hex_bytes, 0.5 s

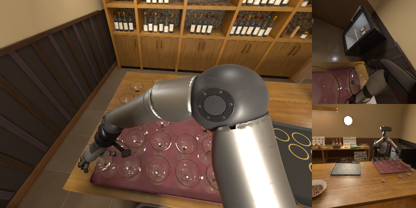R -201 469 151, 0 100 0, -88 0 -48, 81, tips 13 -14 101, 18 93 102, 3 93 102, -11 94 100. Base. Camera 1498, 0 72 69, 100 0 0

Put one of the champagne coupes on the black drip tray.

8008008008008008001C67A08BA8257FE7978208017A081380278D820800800800
